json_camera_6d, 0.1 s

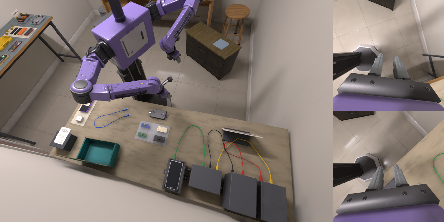R 9 -109 1005, 40 14 90, 66 64 -39, 32. L 77 -370 1095, 35 17 92, 71 59 -38, 32. Base. Camera 1851, -10 -44 -89
{"right": {"position": [0.009, -0.109, 1.005], "rotation": [0.639, -0.752, -0.163, 0.656, 0.643, -0.394], "gripper": 0.032}, "left": {"position": [0.077, -0.370, 1.095], "rotation": [0.607, -0.790, -0.090, 0.713, 0.591, -0.378], "gripper": 0.032}, "base": [0.000, 0.000, 0.000]}

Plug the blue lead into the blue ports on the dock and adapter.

{"right": {"position": [0.008, -0.108, 1.005], "rotation": [0.639, -0.752, -0.164, 0.656, 0.643, -0.395], "gripper": 0.032}, "left": {"position": [0.076, -0.369, 1.094], "rotation": [0.607, -0.790, -0.090, 0.712, 0.591, -0.379], "gripper": 0.032}, "base": [0.000, 0.000, -0.113]}
